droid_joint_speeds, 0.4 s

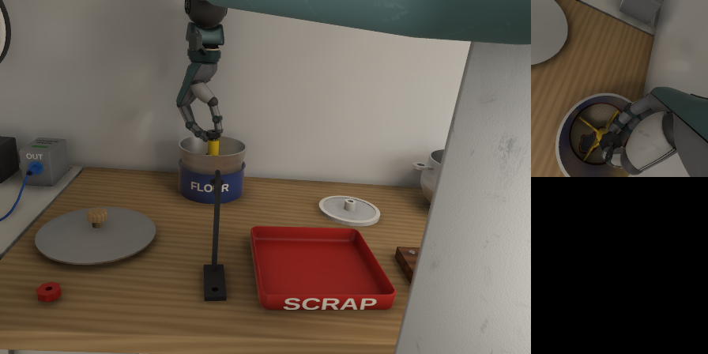R joints -6 77 60 42 -40, 635 47 131, -41 -43 -81, 57 57 -59, 16, tips 15 32 124, 24 63 126, 6 62 126. Torso joints 901. Camera -205 274 384, 86 -36 -37, -36 -93 9

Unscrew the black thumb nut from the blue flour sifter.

[-0.10, -0.12, 0.29, -0.13, -2.04, 0.99, 0.000, 0.000, 0.000, 0.000, 0.000, 0.000, 0.000, 0.003, 0.000, 0.000]
